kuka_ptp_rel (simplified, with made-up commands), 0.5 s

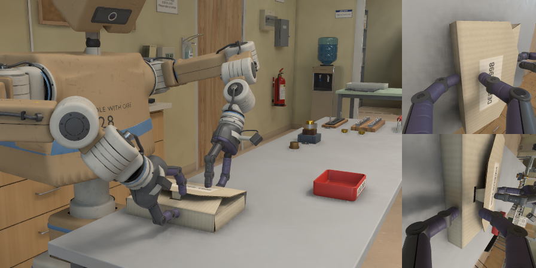R joints 92 63 -91 105 -44 35 57, 402 -192 49, 2 81 -58, 1 58 81, 29, tips 0 -23 146, 0 22 146. L joints 107 13 -104 94 -40 17 -91, 406 -47 42, -1 -60 -80, -2 -80 60, 27, tips 0 23 146, 0 -21 146. Torso joints 384. Base. Camera 826 -891 338, -46 87 -19, 88 47 0

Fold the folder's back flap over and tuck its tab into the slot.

R: PTP_REL {A1 0.01, A2 -0.05, A3 0.01, A4 -0.01, A5 -0.01, A6 -0.03, A7 0.04}
R: GRIP(13.3)
R: SET_thumb({thumb_x 0.0, thumb_y 0.8, thumb_z 1.2})
L: PTP_REL {A1 -2.05, A2 2.92, A3 0.56, A4 1.55, A5 2.58, A6 -0.78, A7 -1.44}
L: GRIP(24.2)
L: SET_index({index_x 0.0, index_y -1.5, index_z -0.1})
